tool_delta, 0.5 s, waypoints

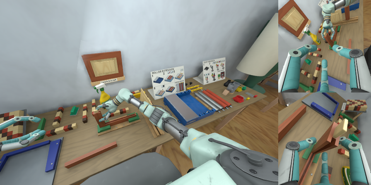R -276 561 400, -74 58 -33, -40 1 92, 52, tips 0 -34 147, 29 18 147, -29 17 146. L -416 359 195, 49 47 73, 83 0 -56, 49, tips 0 33 147, 28 -16 147, -28 -17 147. Base. Head -21 40. Camera 710, 0 64 77, 100 0 0

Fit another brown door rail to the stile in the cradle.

R448522306497501501499t500500500i500500500m500500500 L501501500500500500501t500501500i500500499m500500500 B500500500
